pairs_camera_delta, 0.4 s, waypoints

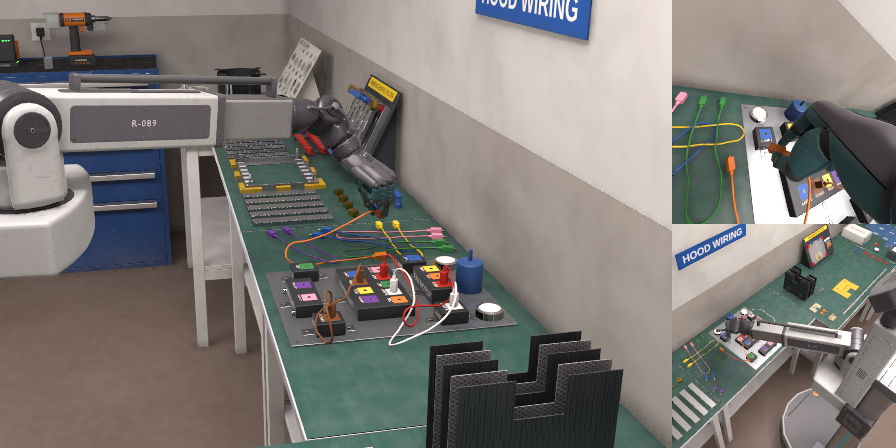R 90 -28 1762, 5 90 43, 89 15 -43, 0, tips 16 36 121, 16 60 122, 7 33 72, -8 29 65, -17 31 58. Base. Camera 678, 0 -95 -33

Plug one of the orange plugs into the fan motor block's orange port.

position x=+27 y=+6 z=-34 rotation rx=-13.4 ry=-18.4 rz=-2.1 thumb thumb_x=+1 thumb_y=+15 thumb_z=-6 index index_x=+2 index_y=-15 index_z=-4 middle middle_x=+0 middle_y=+0 middle_z=-2 ring ring_x=+0 ring_y=+0 ring_z=-1 little little_x=+1 little_y=+0 little_z=+0 | base forward=+0 left=+0 turn_left=+0.0
